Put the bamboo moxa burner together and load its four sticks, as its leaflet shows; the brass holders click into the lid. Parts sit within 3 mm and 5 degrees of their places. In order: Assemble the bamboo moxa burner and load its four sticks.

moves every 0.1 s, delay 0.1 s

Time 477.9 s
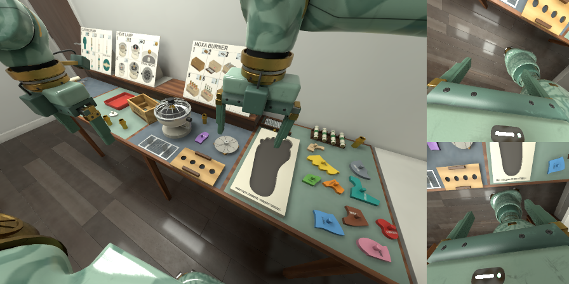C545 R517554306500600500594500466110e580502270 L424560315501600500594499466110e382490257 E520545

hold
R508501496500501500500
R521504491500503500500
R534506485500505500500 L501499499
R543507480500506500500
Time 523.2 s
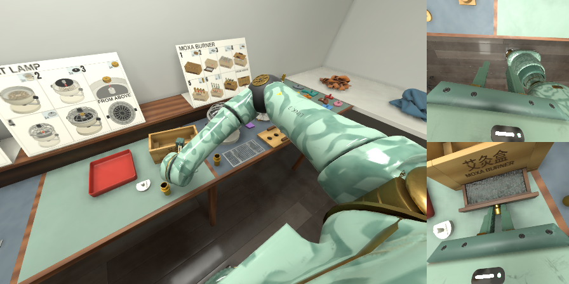C545 R465622333481581555594500533014e532542334 L383564242500600500594500535038e385503170 E468545

R493499522
R495499516
R496499512
R497499508
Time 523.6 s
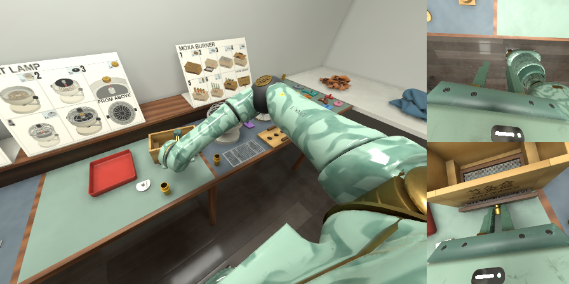C545 R462622343481581555594500533014e533543335 L383564242500600500594500535038e385503170 E468545

R499499504
R500499501
hold
hold
R500500500500500500520
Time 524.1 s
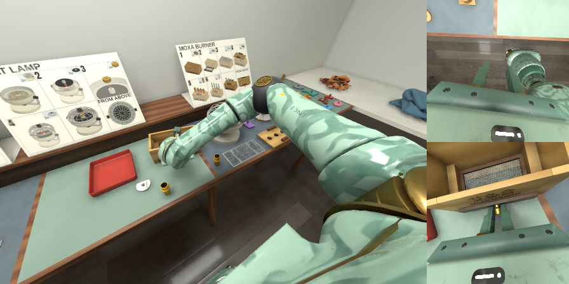C545 R461622346481581555594500533014e534543335 L383564242500600500594500535038e385503170 E468545

hold
hold
hold
R502494494e499493500
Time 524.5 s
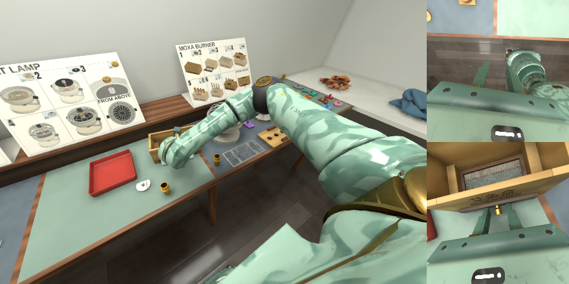C545 R461622346481581555594500533034e533543335 L383564242500600500594500535038e385503170 E468545

R506484486e501486500
R516476487499499499500e514481503
R530472497496498498500e533478505
R541471506494497498506e551477505
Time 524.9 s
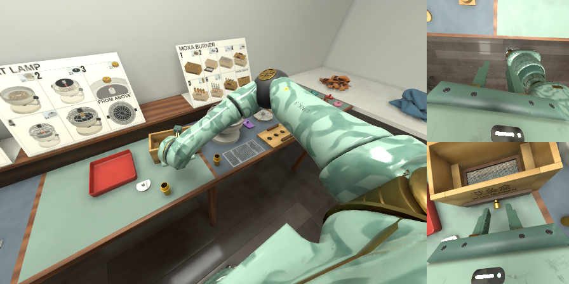C545 R464616342480581555594500534034e536538336 L383565242500600500594500535038e385503170 E468545

R546472510493496498500e559480501
R549478511493496497523e563486497
R551484512493496497500e561491491
R552492512493496497528e561500487
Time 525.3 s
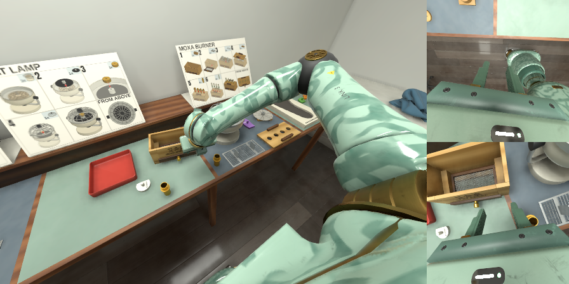C545 R484604346480587546592500539062e560530336 L383564242500600500594500535038e385503170 E468545

R554497513493496497500e560505482
R555504513493496496517
R554508513494496496500
R552514512494496496503
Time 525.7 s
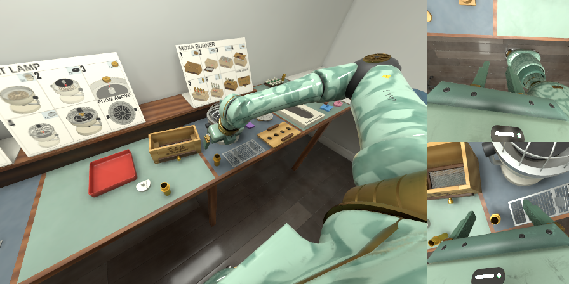C545 R507603352482592535589501545106e586531329 L383564242500600500594500535038e385503170 E468545

R550517513494497496500
R544517511494497497500
R533514507496498498500
R519509504498499498500
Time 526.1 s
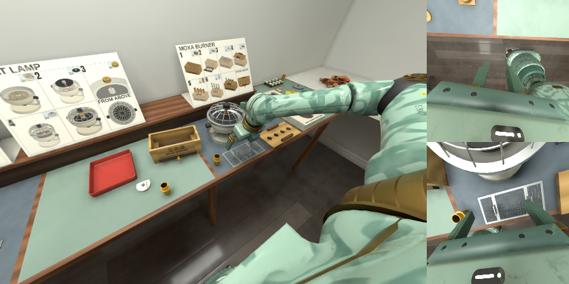C545 R528610357485595526586501550109e602537319 L383565242500600500594500535038e385503170 E468545

R508503502
hold
R500499500
hold
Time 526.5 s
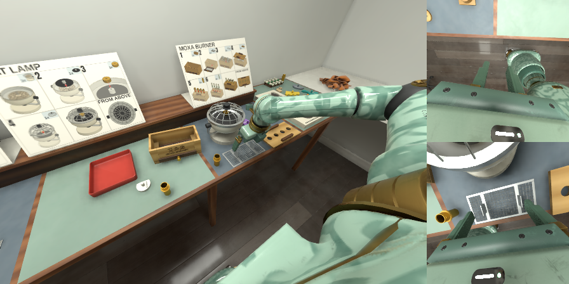C545 R533612358486596524586500551109e605539317 L383565242500600500594500535038e385503170 E468545

R501503502500499500500
R503509506
R503515506500499500500
R502518503
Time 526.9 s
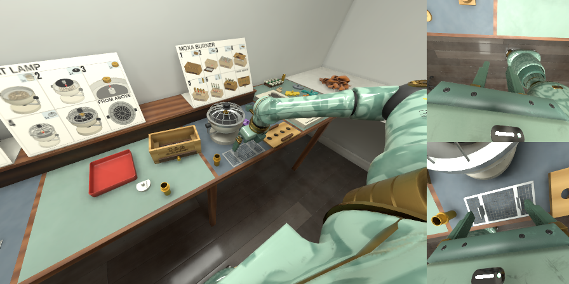C545 R534615360486596523585500552109e604539317 L383565242500600500594500535038e385503170 E468545

R501517500
R500513499
R500508499
R500503500
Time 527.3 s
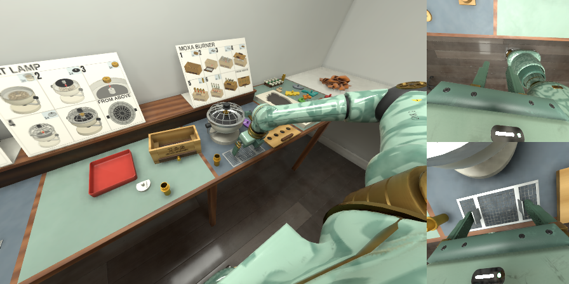C545 R534622360486596523585500552109e603540319 L383565242500600500594500535038e385503170 E468545

hold
hold
R500499499500500500460
R500499499500500500460
R501500500500500500460
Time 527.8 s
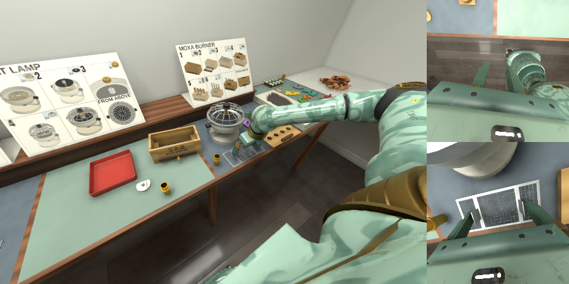C545 R534622360486596523585500552098e602541319 L383565242500600500594500535038e385503170 E468545

R501500500500500500490
R500500500500500500490
R500500500500500500490
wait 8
R499489497501500500500
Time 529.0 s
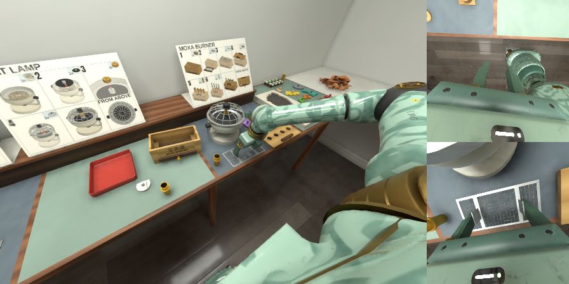C545 R534623360486596523585500552097e602541319 L383565242500600500594500535038e385503170 E468545

R499476494503501500500
R497465487505503501500
R494459481506505503500
R490458478508506503500
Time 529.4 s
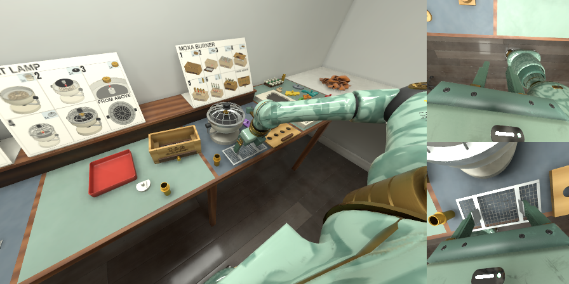C545 R534613357485595528586498550097e606540316 L383565242500600500594500535038e385503170 E468545

R484460477508505502500
R474467479507504502500e485485514
R464475480506504502500
R458484483504503501500
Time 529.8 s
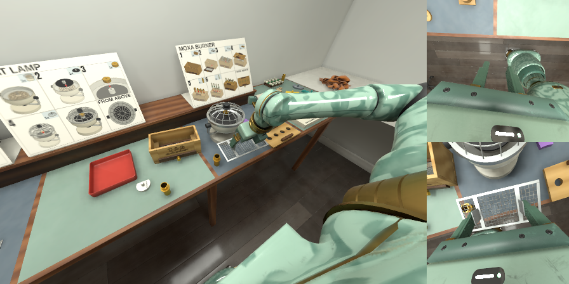C545 R526596348484590540590497543097e606536316 L383564242500600500594501535038e385503170 E468545

R454491485503502501500
R452495489503502501500
R451496493503502501500
R450497500503502501500
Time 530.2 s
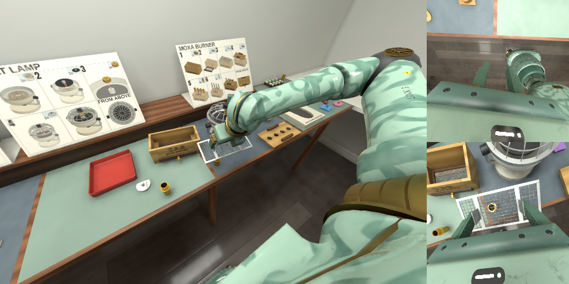C545 R507592341485588546592495539097e584527329 L383564242499600500594501535038e385503170 E468545

R451498507503501501500
R453500514503501501500
R455501520
R457502525502501502500
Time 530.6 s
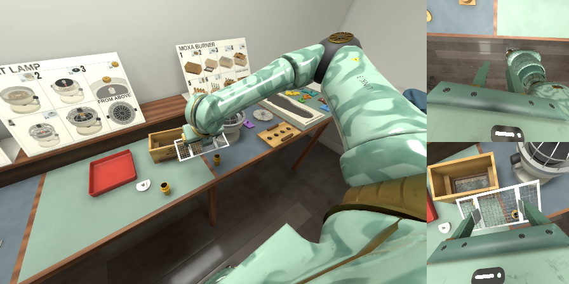C545 R485591344486585550593494536097e559523335 L383564242499600500594501535038e385503170 E468545

R458502529e466507501
R459502529502500501500e465507499
R462502528502500501500e468509498
R471502522e473508497
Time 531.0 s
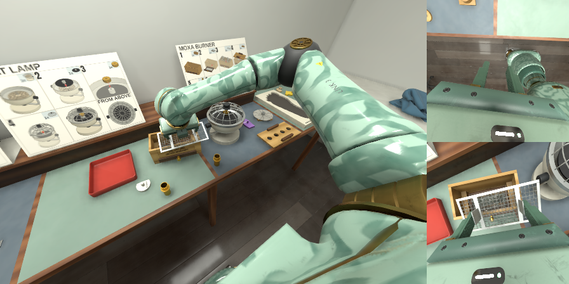C545 R466593355486584552594494534097e543525335 L383564242499600500594501535038e385503170 E468545

R480500516501500501500e481505497
R490499509e492504499
hold
hold
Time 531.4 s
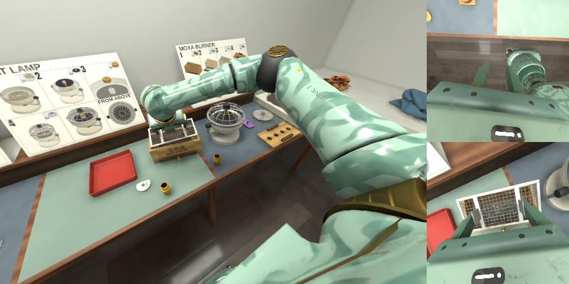C545 R456594362486584553594495534097e534528334 L383565242500600500594500535038e385503170 E468545

hold
hold
hold
R501504501
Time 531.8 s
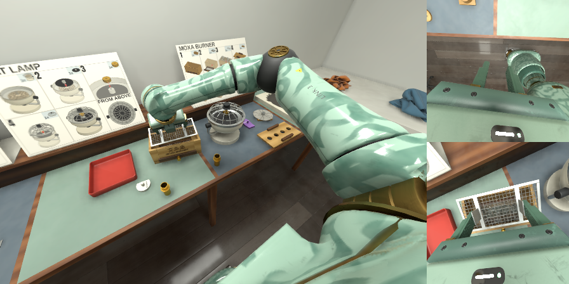C545 R456594362486584553594495534097e534528334 L383564242500600500594500535038e385503170 E468545

R502508501501501501500
R501509500
R500508500
R497504499
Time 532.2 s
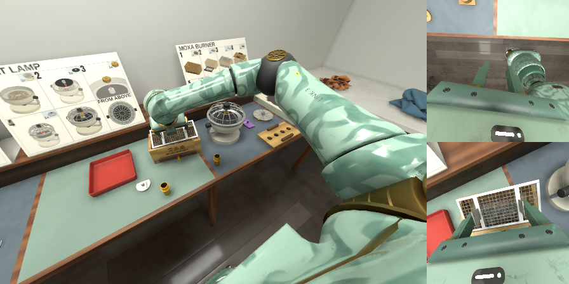C545 R456597362485583554594495533097e534530334 L383564242500600500594500535038e385503170 E468545

R495502498
R497503498499500501500
R500507499499500503500
R501510500499500504500
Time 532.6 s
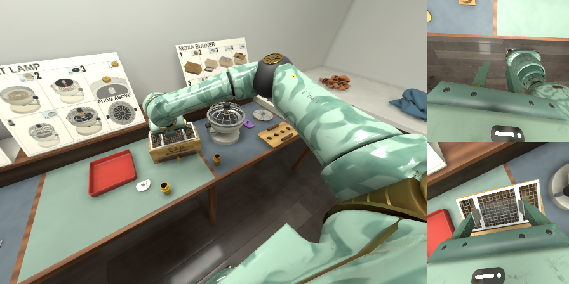C545 R455599362485583553594496533097e533532334 L383564242500600500594500535038e385503170 E468545

R502513500499500503500
R501514500498500501500
R501513501497500500500
R501513501492500498500
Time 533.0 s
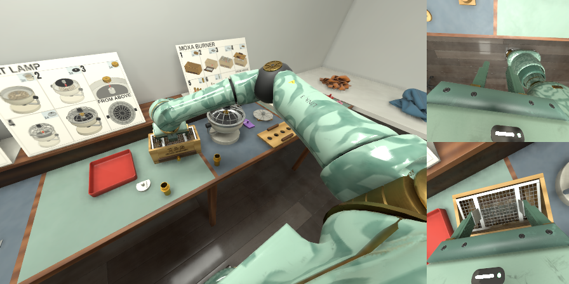C545 R455605362482584551594500533097e535535335 L383564242500600500594500535038e385503170 E468545

R501512502487500495500
R500511502485500494500
R499511501486500495500
R499509501490500497500
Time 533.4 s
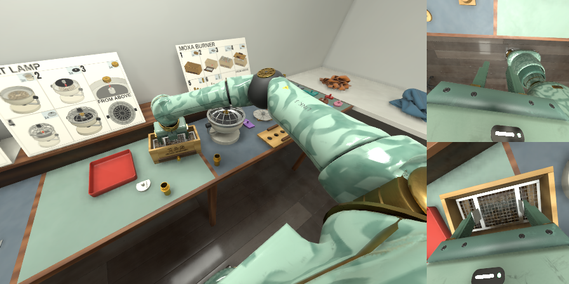C545 R455611363488593534594500533097e532539334 L383564242500600500594500535038e385503170 E468545

R500508500495500499500
hold
hold
hold
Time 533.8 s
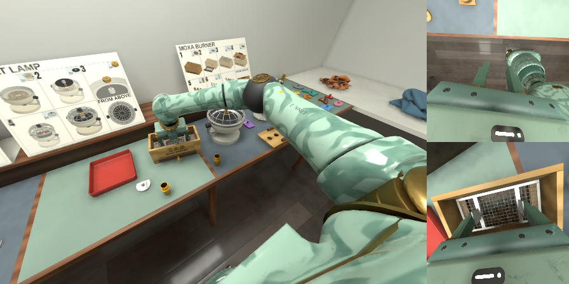C545 R455614363490596527594500533097e529542334 L383564242500600500594500535038e385503170 E468545

R500500500499500500513
hold
hold
hold
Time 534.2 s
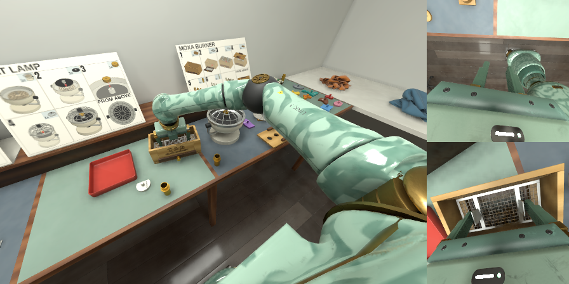C545 R455614363490596526594501533110e529542334 L383564242500600500594500535038e385503170 E468545

R501492500
R501480500
R505470498500498500500
R512464497500495500500
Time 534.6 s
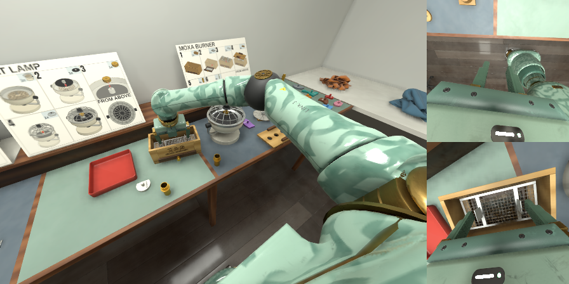C545 R455608363490596526594501533110e530540334 L383564242500600500594500535038e385503170 E468545

R523465495499491499500e527478505
R534468493498487498500e538480505
R542469492498485498500e547482503
R544470491497484498500
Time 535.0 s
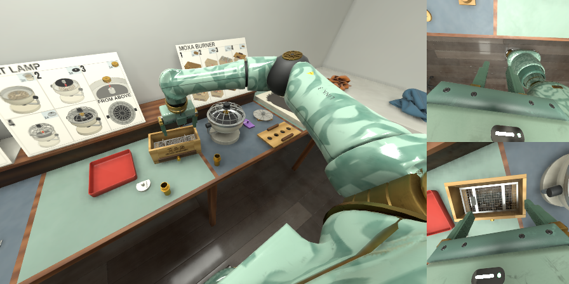C545 R467594361488596523588500548110e542531336 L383564242500600500594500535038e385503170 E468545

R543471491497484498500
R544471492497484497500
R545473494497483497500
R547474498497482498500
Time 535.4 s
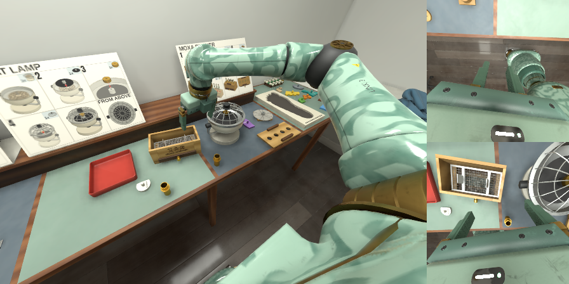C545 R486581358485597517574499568110e563526335 L383565242500600500594500535038e385503170 E468545

R548478502498483497500
R548482507498483497500
R548487512498482497500
R549491517498482497500
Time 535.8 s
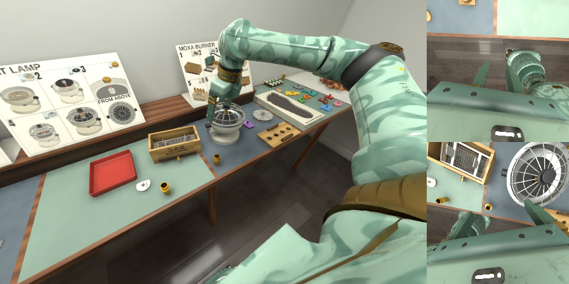C545 R507572360484598510553500585110e581526330 L383565242500600500594500535038e385503170 E468545

R548495520498483496500
R548498523499484496500
R547503524499484497500
R547508523500483497500
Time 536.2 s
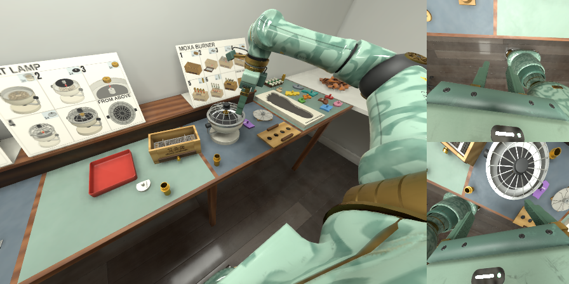C545 R528570370487599504529500596110e592529326 L383565242500600500594500535038e385503170 E468545

R547514522500483496500
R546519520500483496500
R543524517500483497500
R542529514501483497500
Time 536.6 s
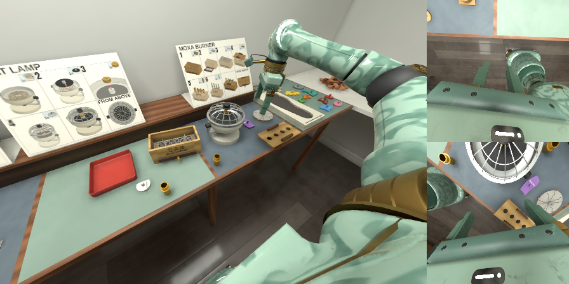C545 R548577379491600500503500600110e597534323 L383565242500600500594500535038e385503170 E468545

R540533511501483497500
R538537508501483497500
R536538507502484497500
R535539507502484497500
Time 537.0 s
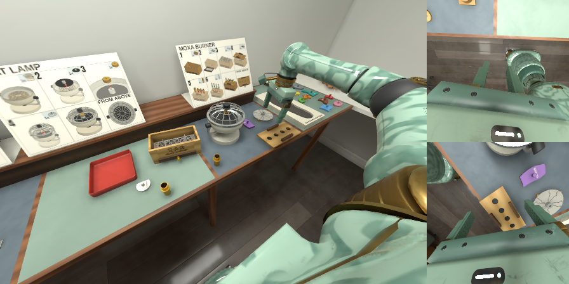C545 R565592384494600499476500597110e601539320 L383565242500600500594500535038e385503170 E468545

R535539507501485497500
R534538507501485497500
R530534506502486497500e501505499
R522525504502490498500
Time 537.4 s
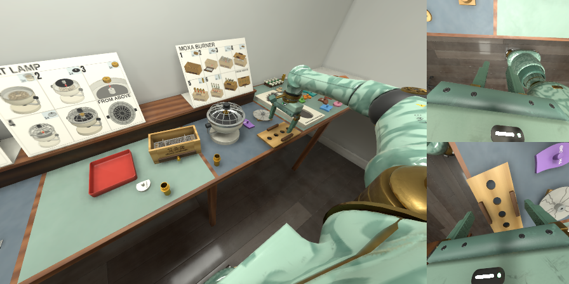C545 R580609387499600499454500589110e602543319 L383565242500600500594500535038e385503170 E468545

R514514502501494499500
R505505501
hold
R500500500
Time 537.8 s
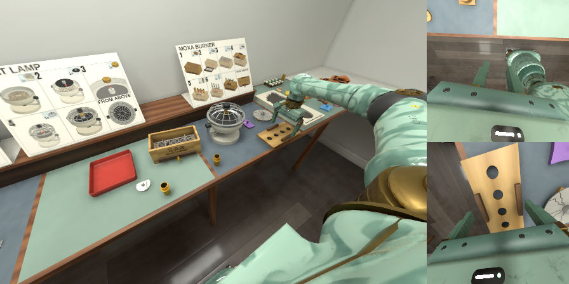C545 R584615388500600500447500585110e602544319 L383565242500600500594500535038e385503170 E468545

hold
R500505501
R499513504500499500500
R499517504
R500516502
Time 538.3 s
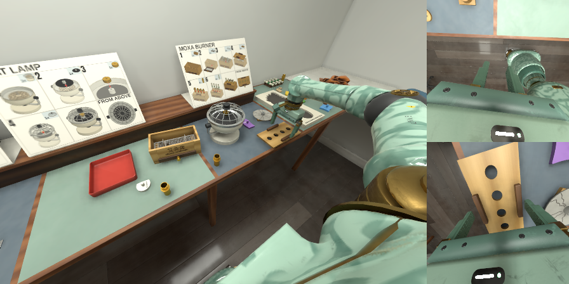C545 R584618389500600500447500585110e601545320 L383565242500600500594500535038e385503170 E468545

R501511500
hold
hold
hold
